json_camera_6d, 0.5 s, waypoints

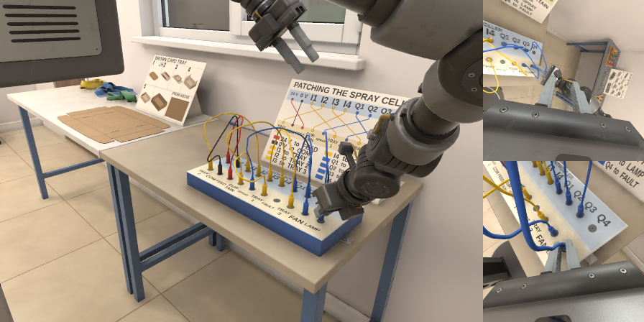R 179 110 738, -23 45 86, 94 -13 32, 11. L 128 -200 675, 62 78 7, 55 -37 -75, 30. Base. Camera 1208, 1 -92 -40
{"right": {"position": [0.179, 0.110, 0.738], "rotation": [-0.260, -0.882, 0.394, 0.938, -0.134, 0.321], "gripper": 0.011}, "left": {"position": [0.128, -0.200, 0.675], "rotation": [0.559, -0.502, 0.659, 0.553, -0.366, -0.748], "gripper": 0.030}, "base": [0.000, 0.000, 0.000]}

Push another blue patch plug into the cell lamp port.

{"right": {"position": [0.179, 0.118, 0.740], "rotation": [-0.260, -0.879, 0.400, 0.938, -0.131, 0.321], "gripper": 0.000}, "left": {"position": [0.129, -0.200, 0.675], "rotation": [0.560, -0.502, 0.660, 0.554, -0.366, -0.748], "gripper": 0.030}, "base": [0.000, 0.000, 0.000]}
